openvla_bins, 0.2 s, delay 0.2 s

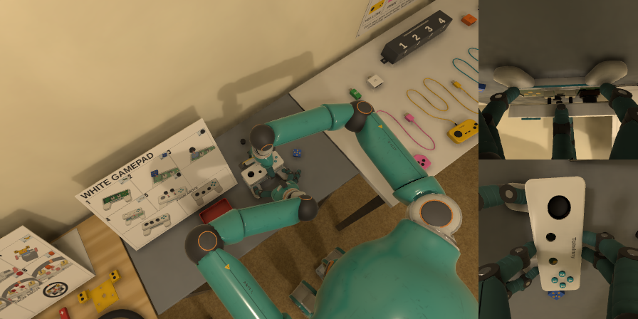R 81 28 998, 8 38 92, -55 -75 35, 52, tips 0 -34 145, 12 34 147, -12 34 146. L 114 77 1009, -30 -25 92, -88 44 -16, 126, tips 0 62 145, 12 -104 128, -12 -58 146. Base. Camera 995, -9 -38 -92

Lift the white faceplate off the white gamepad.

128 128 127 128 128 128 75 128 128 128 128 128 128 128 128 128 128 128 128 128 128 128 252 128 128 128 128 128 128 128 128 128 128 128 128
